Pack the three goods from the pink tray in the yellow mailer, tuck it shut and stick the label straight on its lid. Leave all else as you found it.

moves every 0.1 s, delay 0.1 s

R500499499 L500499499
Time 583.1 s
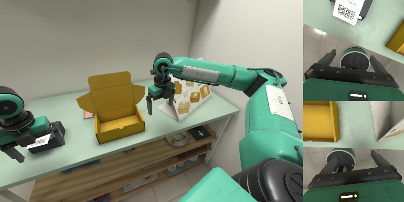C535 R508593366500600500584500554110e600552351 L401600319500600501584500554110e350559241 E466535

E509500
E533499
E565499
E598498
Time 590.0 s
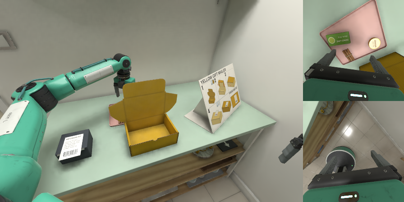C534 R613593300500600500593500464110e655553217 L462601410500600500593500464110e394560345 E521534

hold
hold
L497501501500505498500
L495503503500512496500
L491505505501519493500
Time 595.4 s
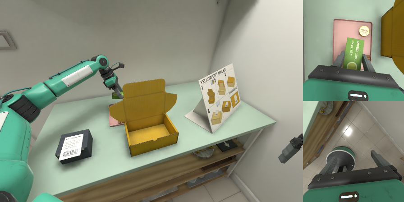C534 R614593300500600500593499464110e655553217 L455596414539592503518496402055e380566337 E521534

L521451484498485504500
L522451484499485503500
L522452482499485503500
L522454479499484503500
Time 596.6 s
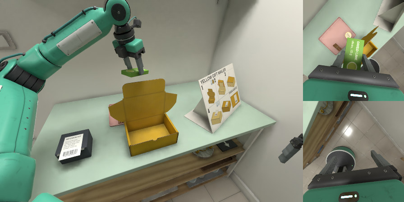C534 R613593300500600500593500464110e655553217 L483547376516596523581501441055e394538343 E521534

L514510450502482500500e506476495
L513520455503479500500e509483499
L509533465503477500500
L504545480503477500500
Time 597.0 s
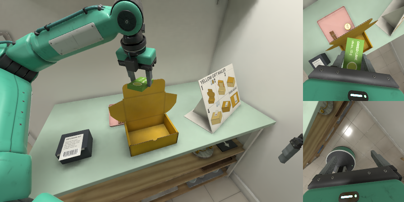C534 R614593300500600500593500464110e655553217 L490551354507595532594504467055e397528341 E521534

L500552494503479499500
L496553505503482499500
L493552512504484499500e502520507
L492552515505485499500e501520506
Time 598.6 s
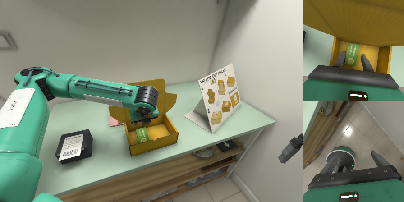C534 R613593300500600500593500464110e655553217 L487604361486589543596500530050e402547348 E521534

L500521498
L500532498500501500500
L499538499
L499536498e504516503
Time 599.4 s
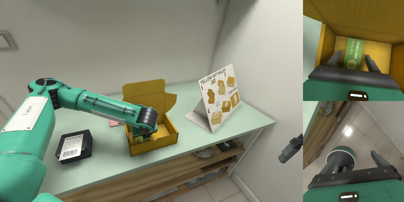C534 R613594300500600500593500464110e655553217 L487626360487589544596501528078e404558350 E521534

hold
hold
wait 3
L499500500
L498500500
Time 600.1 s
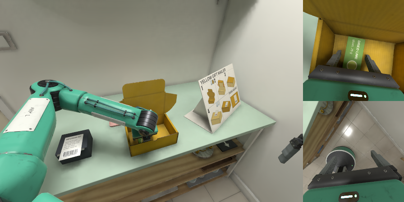C534 R613594300500600500593500464110e655553217 L487629360487589544596500528078e404559350 E521534

hold
L499499499
hold
L500499499500500499467
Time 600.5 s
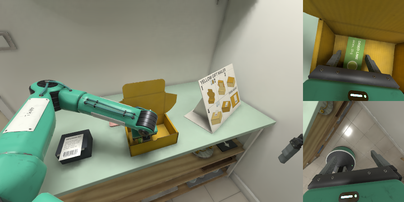C534 R613594300500600500593500464110e655553217 L486629361487589544596500528078e403559350 E521534

hold
L499499499500500500500
hold
hold
hold
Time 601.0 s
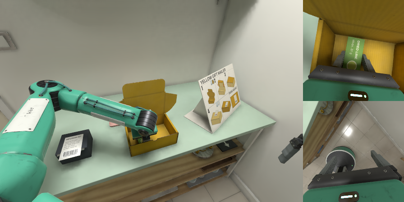C534 R613594300500600500593500464110e655553217 L486629360487589543596500528054e403560350 E521534

L499498500
L499493500500499500500
L499487500
L499485499500498500500
L499487499
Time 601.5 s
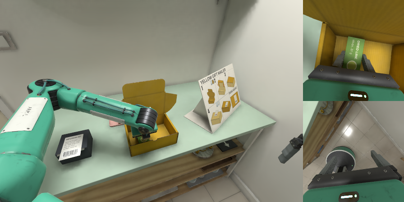C534 R613594300500600500593500464110e655553217 L486624360486589543595500530054e403558350 E521534

L499496500
L499505500
L499509499e503502501
L500509499
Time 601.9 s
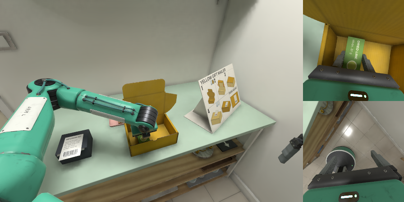C534 R613594300500600500593500464110e655553217 L486625360486589543595500530054e403558350 E521534

L500508500
L499508499
L499504499
hold
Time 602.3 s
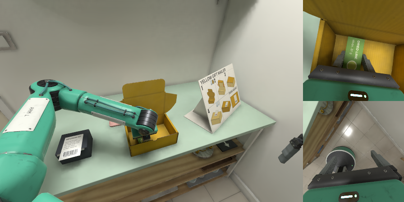C534 R613594300500600500593500464110e655553217 L486629361486589543595500530054e404559350 E521534

hold
L499500500500499500514
hold
L500499499
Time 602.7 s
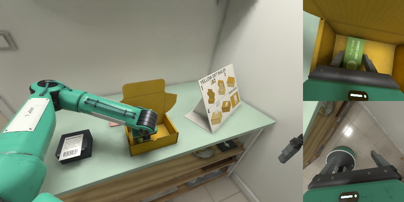C534 R613594300500600500593500464110e655553217 L486629361486589543595500531068e404559350 E521534

hold
L499494499
L499484499
L499470500
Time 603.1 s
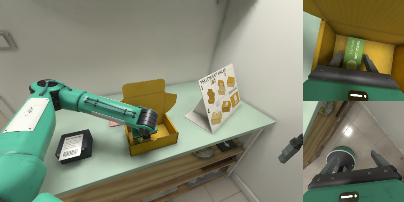C534 R613594300500600500593500464110e655553217 L486627361486589543595500531068e404559350 E521534

L499457500e497477497
L497452499500502500500
L492454497499504501500
L481459494497508502500
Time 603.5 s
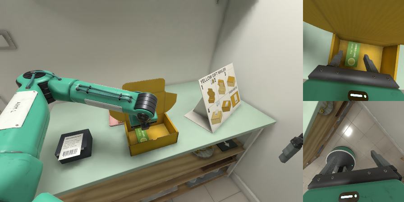C534 R613593300500600500593500464110e655553217 L485608360487589543596500529068e401550348 E521534

L468465490495514503500
L460469487493517503500
L457470487493519503500e451496466
L457469487493520503500e454498463
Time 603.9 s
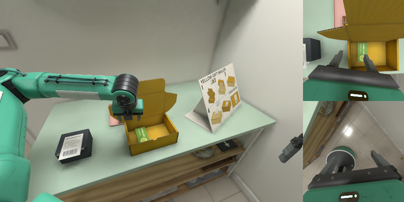C534 R614593300500600500593500464110e655553217 L469591356493593537600507503068e380545335 E521534

L457469487494520503500e457502461
L457470491494521503500
L456471499494523502500
L459476512493525502500
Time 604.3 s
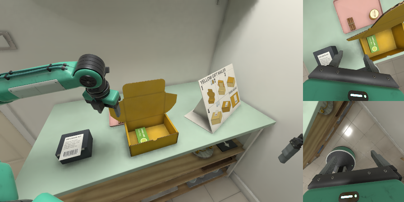C534 R614594300500600500593500464110e655553217 L452580352499595531596509475068e365547322 E521534

L464483528494525502500
L472491540495525502500
L480498546496523501500
L491504549496524500500
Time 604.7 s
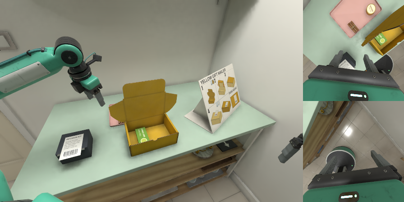C534 R614594300500600500593500464110e655553217 L438574366507597521579507440068e357552312 E521534

L504512549497525499500e516493521
L518519543498525499500e521495527
L529524534498525499500e526497531
L538528527498523498500
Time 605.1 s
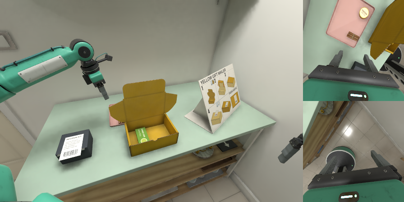C534 R614594300501600500593499464110e655553217 L442580386515598511552502414068e363551320 E521534

L542529522500521498500
L543530519500521497500
L543530518500521496500
L543530518500520496500
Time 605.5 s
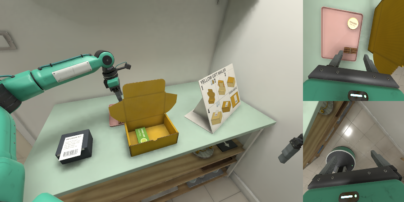C534 R614594300500600500593499464110e655553217 L462594396522598502517498401068e379552336 E521534

L544530519501520496500e536508526
L543530518501520496500
L541528517501519495500
L534524514501516496500
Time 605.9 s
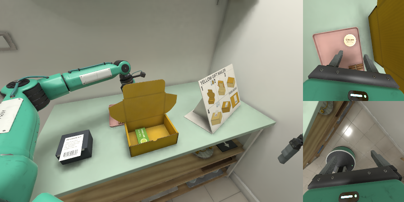C534 R613594300500600500593499464110e655553217 L478606404527596495490498401068e390556344 E521534

L524517509501511497500
L514509504501506498500
L506503501
hold
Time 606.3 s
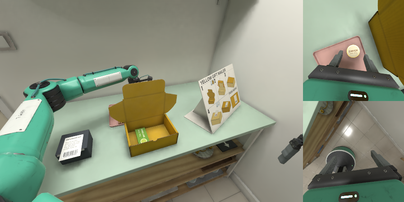C534 R613594300500600500593500464110e655553216 L487612407530595492475499403068e401560349 E521534

hold
hold
hold
L500507499500500500503
L500515499
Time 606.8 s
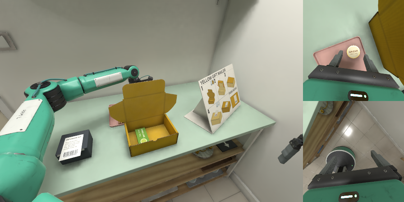C534 R613594300500600500593500464110e655553216 L487613407530595492476500403070e401560349 E521534

L501519499
L501518499
L500516499e503506501
L499513499e504503502
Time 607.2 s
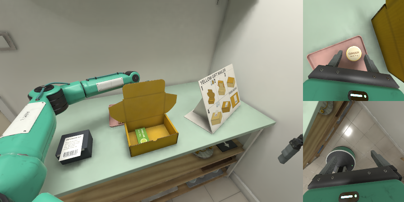C534 R613594300500600500593500464110e655553216 L488621407530595492475499403071e402564349 E521534

L500512499
L500512499
L499512499
L499509500
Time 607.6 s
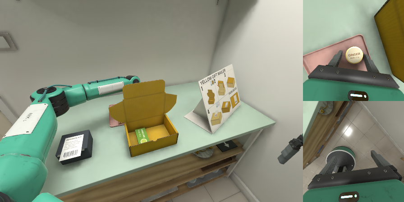C534 R613595300500600500593500464110e655553216 L488628407530595492475500403071e402566349 E521534

L499505499
hold
hold
hold
L500499500500500500473
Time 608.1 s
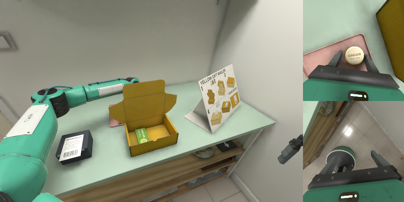C534 R613594300500600500593500464110e655553216 L488630407530595492475500403071e402567349 E521534

hold
L500499499
hold
L499494499
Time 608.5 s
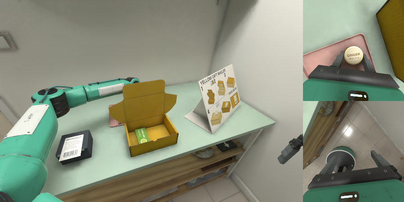C534 R613594300500600500593500464110e655553216 L488630407530595492475500403056e402567349 E521534

L499484499
L499472498500498500500
L497461497500495501500
Re500501502 L495453496499491502500e496478499
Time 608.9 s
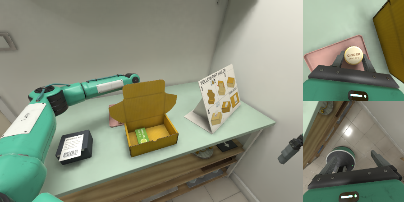C534 R613595300500600500593500464110e655553216 L487619407529595493479500402056e400563348 E521534

L493448493498487503500e497475499
L492447492498485504500e494475496
L491447491498483504500e495477496
L491447491499482504500e498476497
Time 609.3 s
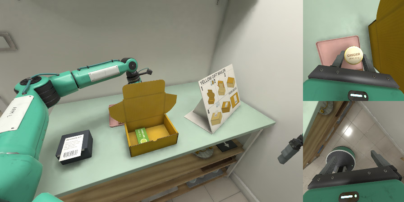C534 R613595300500600500593500464110e655554216 L484596404526597497502497400056e397552347 E521534

L491448491499482504500e500476497
L491446491499482504500e500475496
L490447491499482504500e501477496
L491448489499481503500e501476495
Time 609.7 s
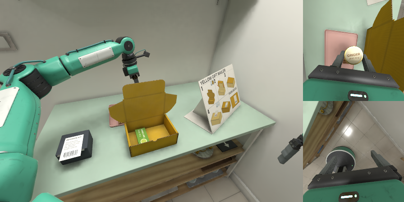C534 R613595300500600500593500464110e655554217 L480576401521598502527496404056e396544345 E521534

L493449485500480503500e501476494
L497453477500479503500e501476493
L501459468500477503500
L506468459501476503500
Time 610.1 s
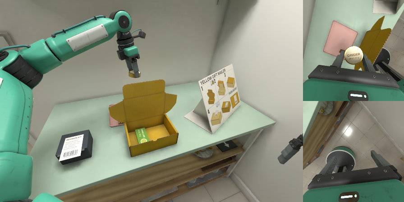C534 R613594300500600500593500464110e655553217 L478552390514599508560498420056e395531341 E521534

L510479453501478502500
L513490451501479501500
L515499450501479501500e502487496
L515510452501478501500e503488497
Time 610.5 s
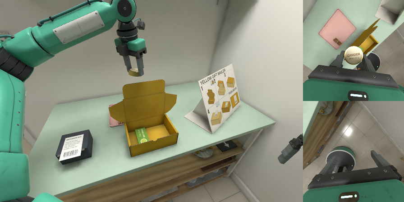C534 R613594300500600500593500464110e655553217 L483547372509599514581501441056e394526339 E521534

L514522457502476501500e504492499
L510535467503475500500
L505546480503475500500
L501551492503477499500
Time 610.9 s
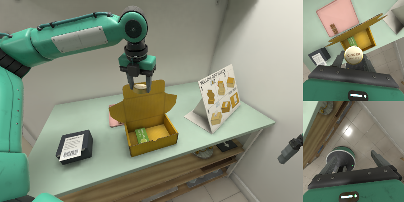C534 R613595300500600500593500464110e655554217 L488562356500598521598505479056e396524339 E521534

L498553500503480499500e502514507
L497552504503482499500e502514507
L496551505504482499500
L496551506504482499500
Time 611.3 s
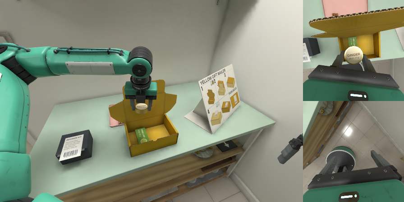C534 R613594300500600500593500464110e655553217 L487583357495597525600504505056e396528341 E521534

L497549506504483498500
L498539504504487498500
L498526502503491499500e505509505
L498515501502495499500e504502502
